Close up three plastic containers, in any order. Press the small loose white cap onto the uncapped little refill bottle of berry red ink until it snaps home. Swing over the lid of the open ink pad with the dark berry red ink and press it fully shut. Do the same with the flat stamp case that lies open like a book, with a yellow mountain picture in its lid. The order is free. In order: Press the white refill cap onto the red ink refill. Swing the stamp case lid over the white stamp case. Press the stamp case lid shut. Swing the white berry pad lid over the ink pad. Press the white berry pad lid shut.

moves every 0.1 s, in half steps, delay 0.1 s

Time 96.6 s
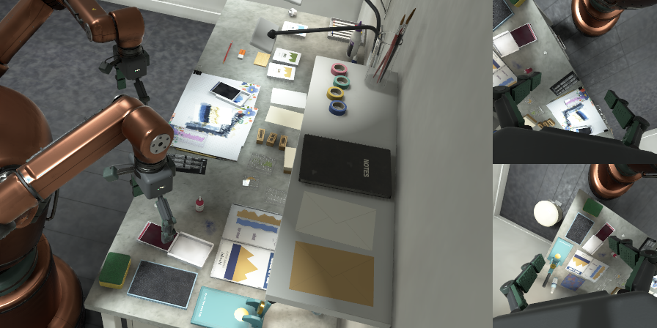C547 R475748437500600500445500584138e400712399 L447762548500600500445500584138e384710610

hold
R497496500 L497496500
R497488500e504496493 L497488500e504502501
R496478499e507490487 L496478499e506498503
R497466497e509480481 L497466497e506490500
R497458497e509470481 L497456497501500499500e501478496
R497448497501500499500e511462483 L497446500e498470493
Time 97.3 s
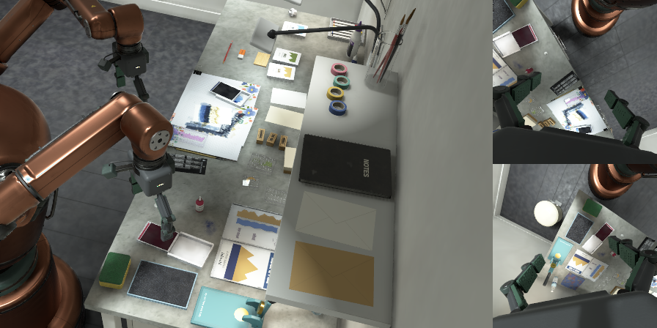C547 R475744436500600500445500584138e401709397 L447758548500600500445500584138e385709610

R497438500e512458484 L499436499e497464489
R497434500e514456485 L497434500e497462489
R497436500e515454487 L499436499e495460487
R500442500e514454488 L499442501e494458489
R499444501e511454488 L500444500e494458489
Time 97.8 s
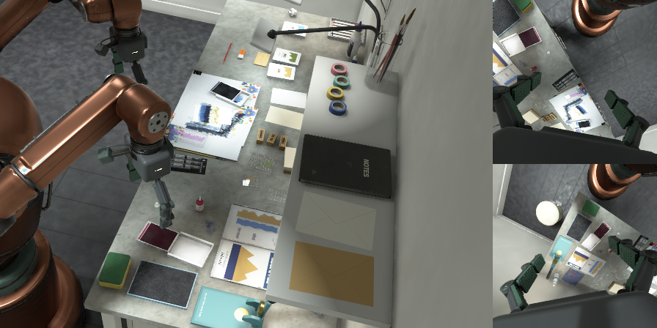C547 R474732436501600501445500584138e403702394 L446746548501600501445500584138e384702608

R499444501e511454488 L500446500e493456490
R499444501e511454488 L499444501e493456490
R500446500e511454488 L499446501e493454490
R500446500e511454491 L499446501e493454490
R500448500e511456491 L500448500e493456490
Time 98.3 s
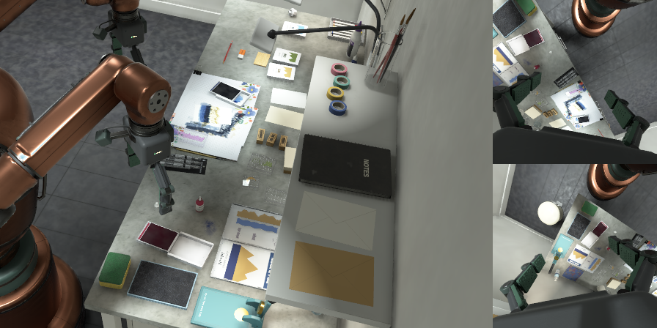C547 R474720436501600501445500584138e406692392 L446734548500600501445500584138e383693605

R500446500e510456493 L500446500e495458490
R500446500e510456493 L500448500e495458490
R499448501e508454494 L500450500e494458492
R499448501e510456495 L499448501e494456492
R500450503e510456495 L500450500e496458493
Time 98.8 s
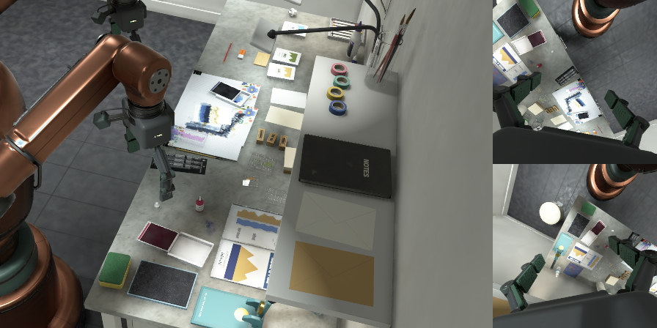C547 R475709436501600501445500584138e408683390 L447723548500600501445500584138e382684603

R501448501e510454495 L500448500e497458492
R501448501e507452496 L500448500e497458492
R500448500e506450497 L500448503e496456493
R499446501500500500500e504450498 L500448503e497458494
R499446501e504450498 L500448503e498458493
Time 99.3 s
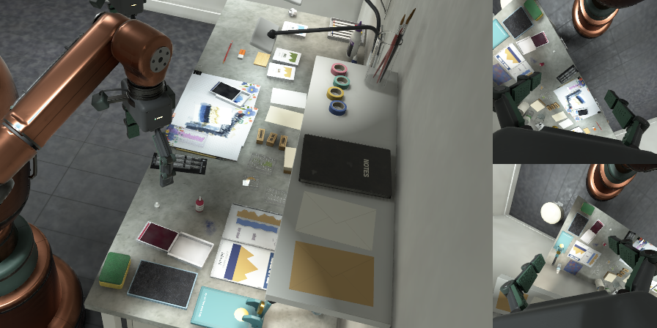C547 R475698436501600501445500584138e410673389 L447712548500600500445500584138e381675601

R500448503e504448498 L500450500e498460493
R501448501e501446499 L500450500e500460494
R501448501e501446499 L500448500e500460494
R501452501e501448499 L500452503e501462496
R500460503e503454494 L500460503499500501500e501468499
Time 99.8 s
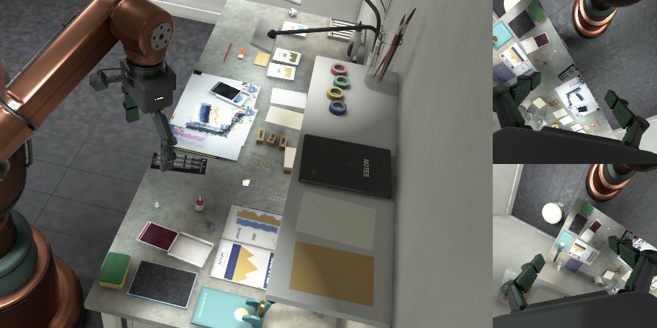C547 R475687436500600501445500584138e410661389 L447701548500600501445500584138e381666600

R500470503500500500500e504466496 L501470501e504480498
Re503480497 L501482501e506494500
R500492500 Le506502500
R500496500
hold
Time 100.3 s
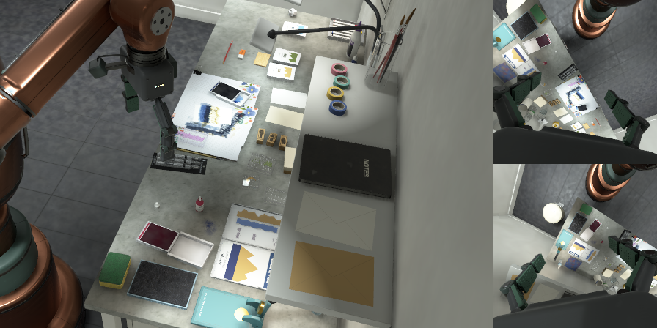C547 R475682437500600501445500584138e411655389 L447696548500600500445500584138e382663600

hold
hold
R500502500
R503508500501500501500
R507520501503498503500
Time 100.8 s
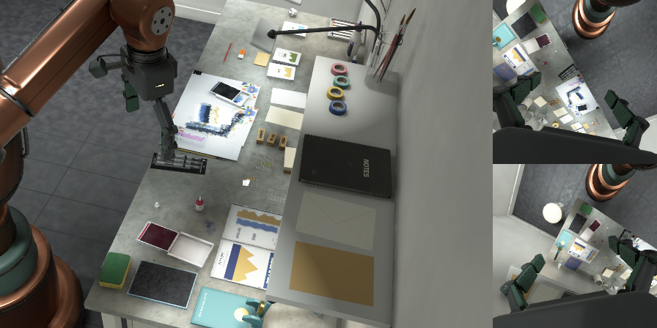C547 R475682436500600501445500584138e411655388 L447695548500600500445500584138e382663600

R511534502506498503500
R516550506509496505500
R520564513512494505500
R524576525513490507500e540562483
R524588539514488508500e550570487
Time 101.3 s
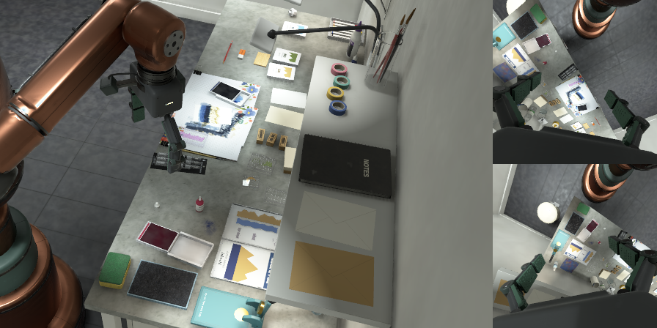C547 R479693438496600507443492582138e416664385 L447695548500600500445500584138e382663600

R523600557513484509500e561578494
R521608577515480511500e571584503
R516612600515474511500e578586516
R509612623513470509500e586586531
R500612647513464507500e592582548
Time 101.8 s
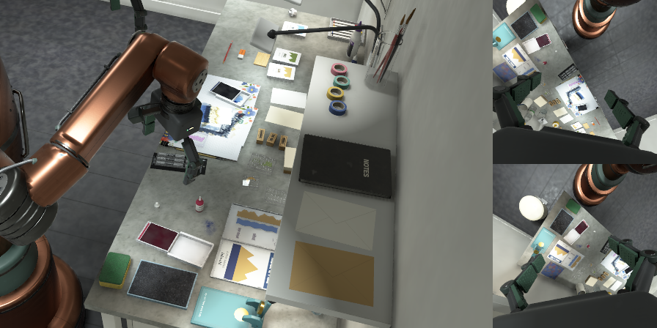C547 R483713452488598515433481572138e428678385 L447695548500600500445500584138e382663600

R490616663510460504500e593576562 L499500501
R490628663507456501500e589562575
R500644644504456496500e576554574
R510660619501454490500e563544570
R513670594498454485500e550544560
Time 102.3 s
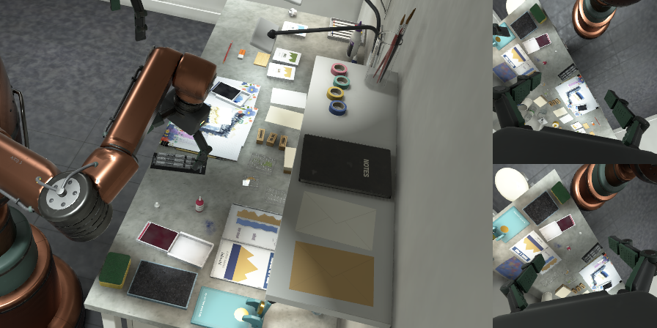C547 R483743487481597513414477545138e450696402 L447696548500600500445500584138e382663599

R510674577497452483500e545542558
R503672571498448482500e537540554
R491664565498444482500e535538557
R482656560498442482500e530534555
R472644553498442482500e528530556
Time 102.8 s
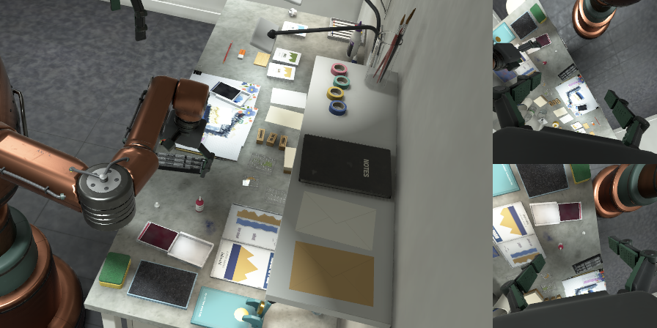C547 R483776501488599505402487513138e458703413 L447696548500600500445500584138e382663599

R465634547499442483500e523528552
R460622540499444486500e520522546
R459608533500446489500e517522543
R459594527500450492500e514518538
R460580523501454493500e511516535
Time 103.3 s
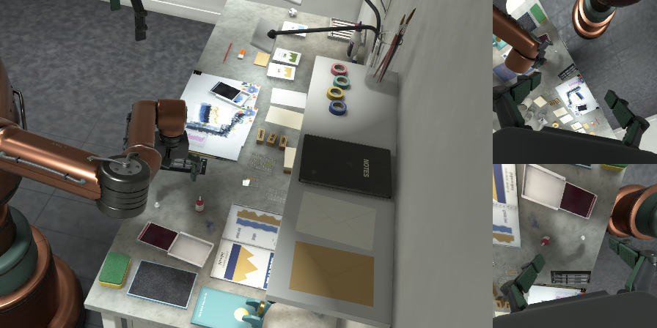C547 R476802511496600500404497472138e463709425 L447696548500600500445500584138e382663599

R461566518501460496500e510512531
R465552514501466496500e506510522
R472540510501474496500e505508518
R482526505500482497500e503504511
R489516503
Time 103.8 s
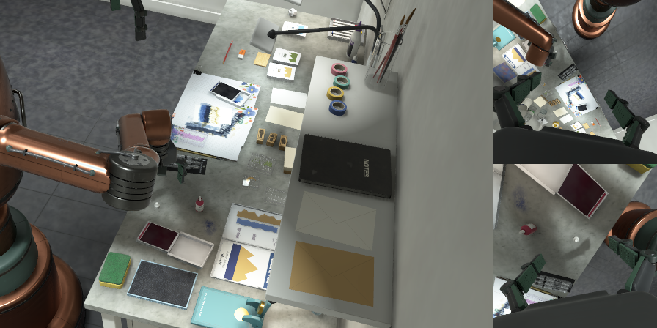C547 R468815514500600500414500448138e465712432 L447695548500600500445500584138e382663599

R494506500500496500500
hold
hold
hold
hold
R499504501500500500460
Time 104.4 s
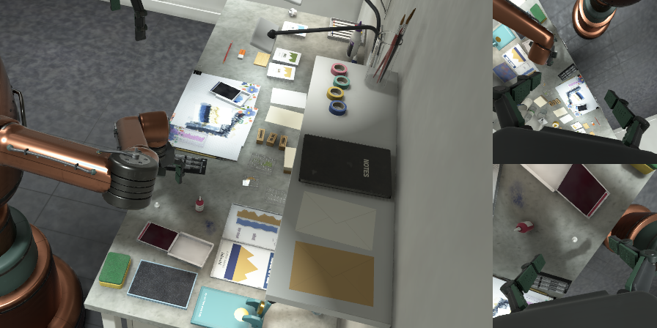C547 R467816514500600500416500446138e465712432 L447695548500600500445500584138e382663600

R499510501500500500460
R499514501500500500460
R500514500500500500460
R500514500500500500460
R500514500500500500460
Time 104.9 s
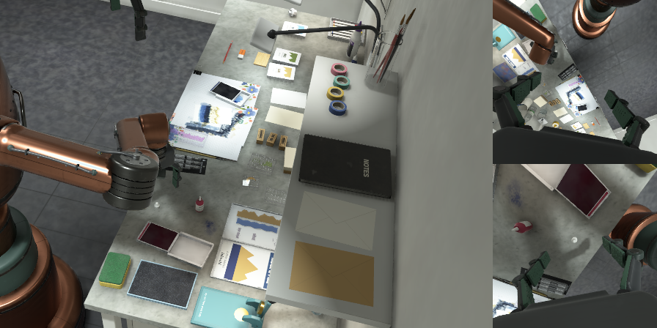C547 R467818514500600500416500446115e465713433 L447695548500600500445500584138e382663600

R500514500500500500460
R500514500501500499460
R500514500501498499460
R499514499500498500460
R499514499500500500467
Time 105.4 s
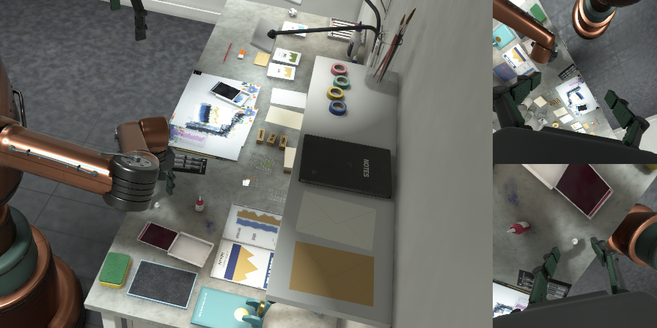C547 R467821514500600500416500445070e465715433 L447695548500600500445500584138e382663600

R500516500
R500522500
R500530500
R499536501
R499536501
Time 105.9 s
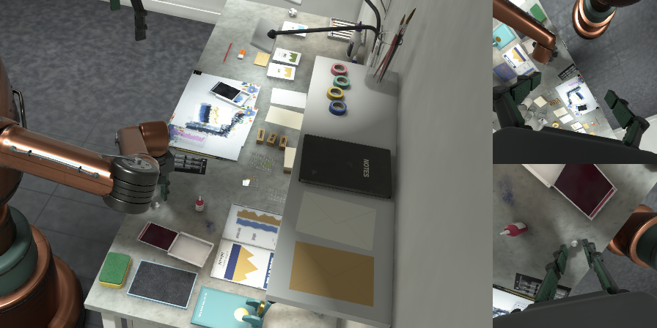C547 R467825514500600500416500445037e465718434 L447695548500600500445500584138e382663600

R499526501
hold
hold
hold
hold
R499504499
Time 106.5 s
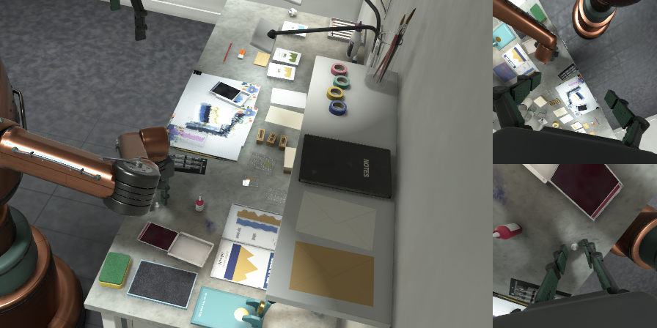C547 R467830514500600500416500445037e465721435 L447695548500600500445500584138e382663600

R499508499
R500512500
R500514500
R500514500
R500500500
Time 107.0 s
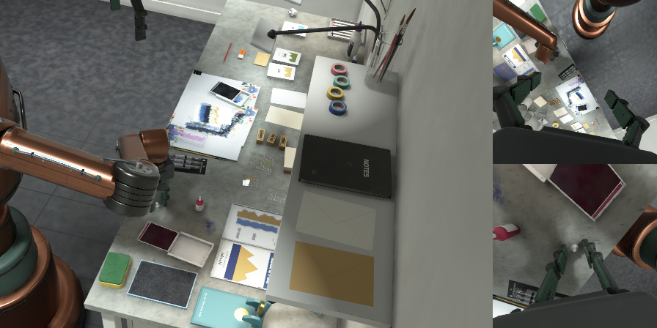C547 R467832514500600500416500445037e465722435 L447695548500600500445500584138e382663600

hold
hold
hold
hold
hold
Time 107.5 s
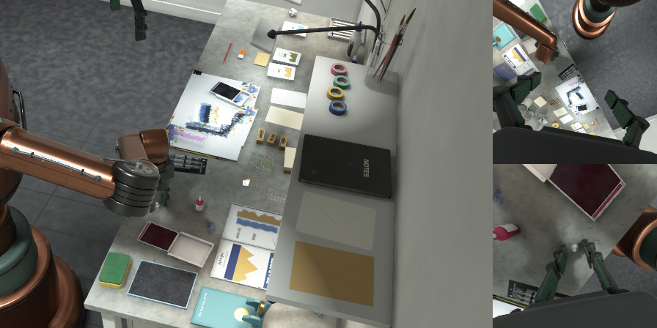C547 R467832514500600500416500445037e465723435 L447695548500600500445500584138e382663600

R500500500500500500464
hold
hold
hold
hold
hold
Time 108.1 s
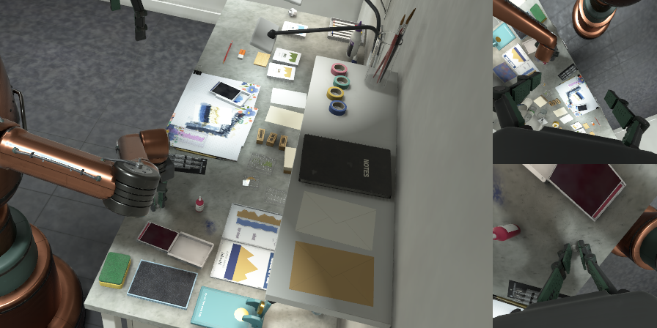C547 R467832514500600500416500445017e465723435 L447695548500600500445500584138e382663600

hold
hold
hold
R499484499
R500460497
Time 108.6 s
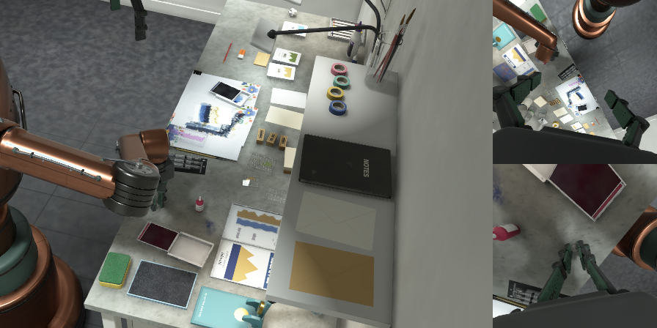C547 R467832514500600500416500445016e465723435 L447695548500600500445500584138e382663599

R513428498
R531404499
R562402501
R589420501
R615442500
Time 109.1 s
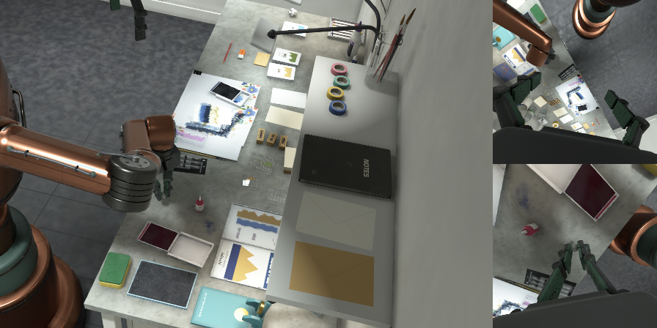C547 R474816514501600501416501445016e465714432 L447695548500600500445500584138e382663599

R627460501499500501500
R619470501e508486532
R596478502
R565484500
hold
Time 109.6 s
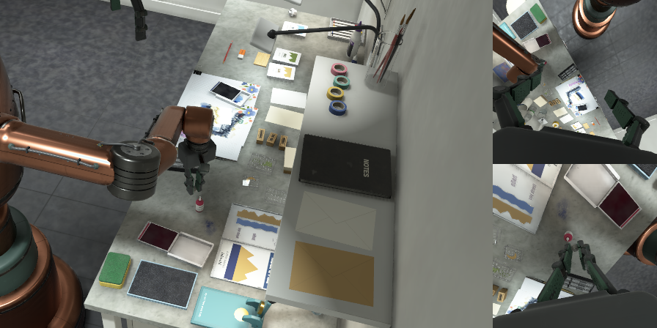C547 R497809515499600500416499445016e466709437 L447695548500600500445500584138e382663600

hold
R503498500
hold
hold
R501522499
R503540500
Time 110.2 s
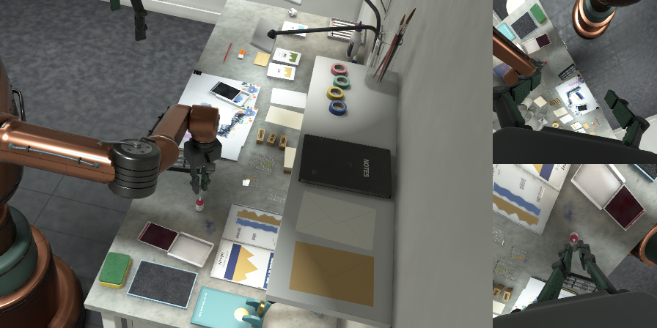C547 R500808515500600500416500445016e466709438 L447695548500600500445500584138e382663600

R501546499
R501534501
R500524500
R497518500
R499518499
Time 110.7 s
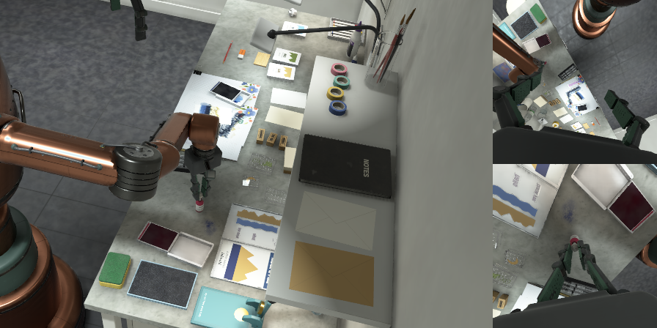C547 R501816515499600500416499445016e467713440 L447695548500600500445500584138e382663600

R500516500
R500516500
R499514501
R499514501
R500512500
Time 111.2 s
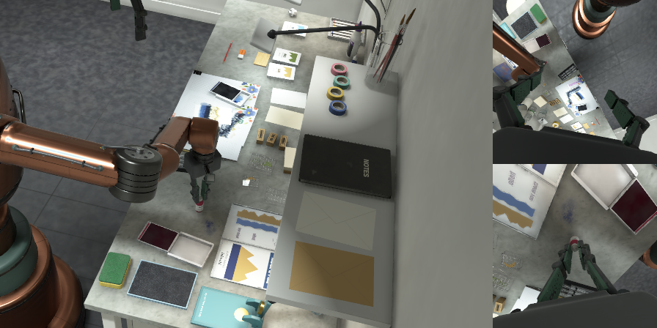C547 R501819515500600500416500445016e466716440 L447695548500600500445500584138e382663600

R499514499
R499518499
R499520499
R497522497
R496522499
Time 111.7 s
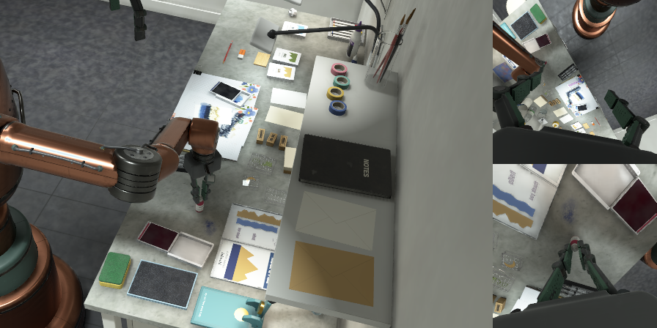C547 R501820515500600500416500445016e466716441 L447695548500600500445500584138e382663600

hold
hold
hold
hold
R497510497
R497502497
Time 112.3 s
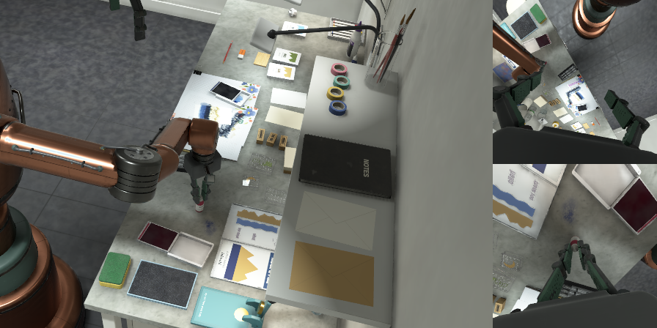C547 R501820515500600500416500445016e466717441 L447695548500600500445500584138e382663600

R497500497
R497500497500500500520
hold
R497500500
hold
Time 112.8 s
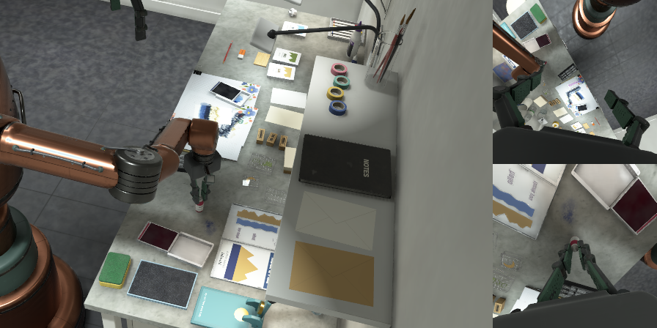C547 R501820514500600500416500445016e466716440 L447695548500600500445500584138e382663600

hold
hold
hold
hold
hold
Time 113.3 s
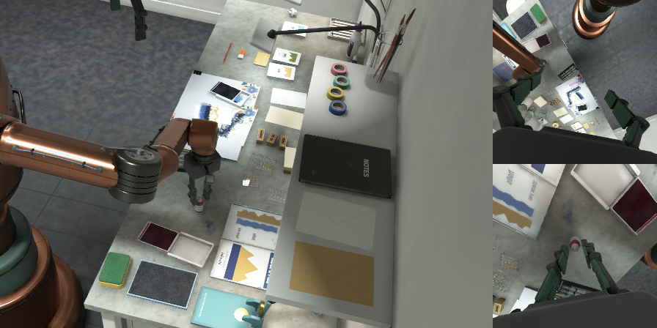C547 R501820514500600500416500445036e466716440 L447695548500600500445500584138e382663600

hold
R501478496499498499488e501482496
R504456490497494494500e501466490
R513426471491486486500
R521410454485478478500
R530416435481472474500
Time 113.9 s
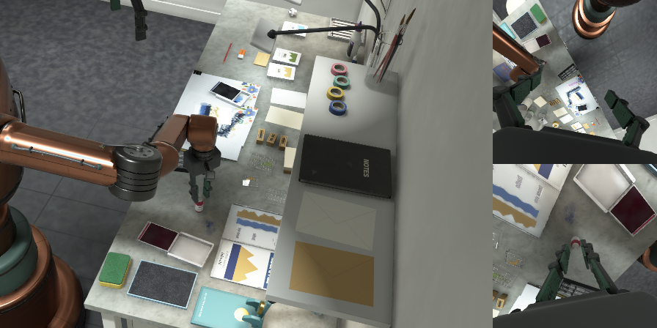C547 R501814513503600498418502443025e466712438 L447695548500600500445500584138e382663599

R534434425479470472500
R538462415478470471500
R540480407476470470500
R543492401478468468500
R546496395478468468500
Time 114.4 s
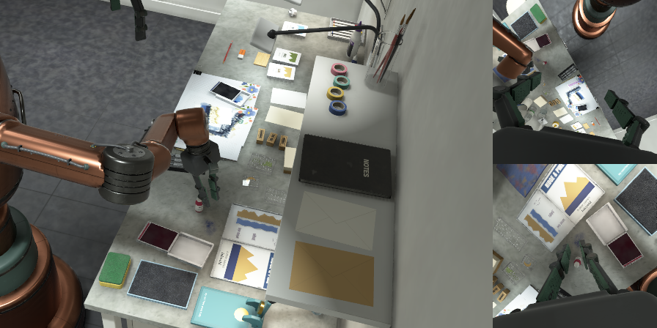C547 R510801495528595486435508425024e463703425 L447695548500600500445500584138e382663600

R547498394478468468500e474492437
R547498394478468468500e471490437
R544500396479470470500
R544502399479470470500
R540512407479470470500
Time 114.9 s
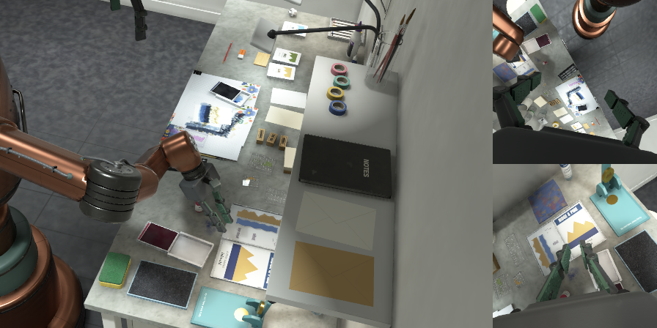C547 R519801475550585482454508412024e458702414 L447695548500600500445500584138e382663600

R538528412481472471500
R535558418483474474500
R533584424485476478500
R525588438487480482500
R517576456490484485500
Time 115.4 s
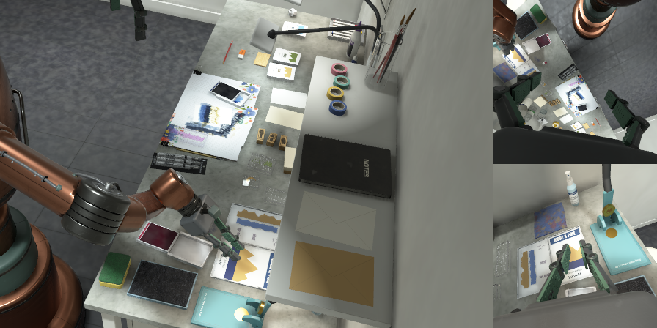C547 R528809457569570483473503404024e453707405 L447695548500600500445500584138e382663600

R509548476
hold
hold
hold
hold
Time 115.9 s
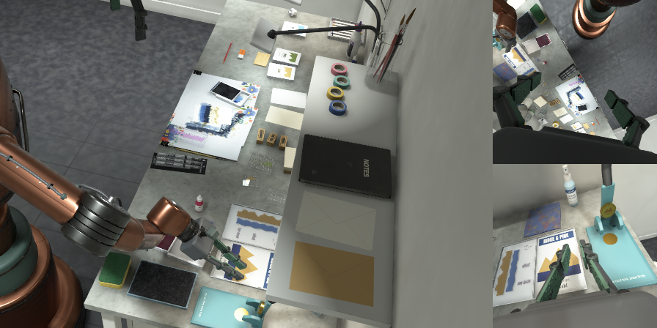C547 R531819451575565485480500402024e453714405 L447695548500600500445500584138e382663600

R500512500
R500524497
R501542496e509522517
R503552494e509532519
R503550494
